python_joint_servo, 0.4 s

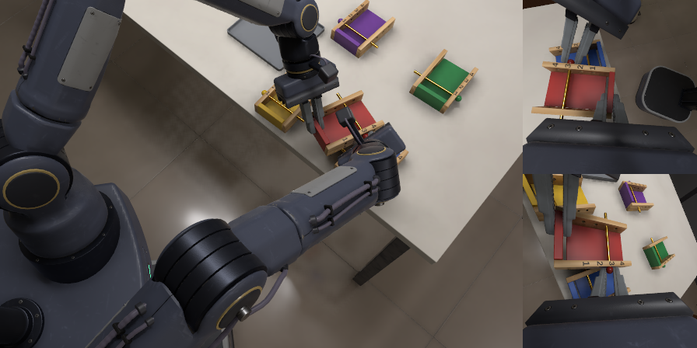R joints -39 84 -23 46 51 35 63, 622 260 881, 26 61 -75, 83 26 50, 12. L joints 23 43 -5 85 21 51 67, 525 310 884, 15 -49 -86, -95 -31 1, 9. Torso joints 542. Camera 380 -94 1639, 3 39 -92, 99 -15 -3
right.servo_j([-0.677, 1.474, -0.406, 0.801, 0.895, 0.615, 1.108])
right.gripper.move(0.012)
left.servo_j([0.394, 0.744, -0.092, 1.481, 0.366, 0.887, 1.169])
left.gripper.move(0.009)
torso.move(0.542)

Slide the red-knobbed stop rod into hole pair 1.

right.servo_j([-0.631, 1.433, -0.381, 0.853, 0.898, 0.613, 1.037])
right.gripper.move(0.000)
left.servo_j([0.394, 0.744, -0.092, 1.482, 0.366, 0.885, 1.168])
left.gripper.move(0.000)
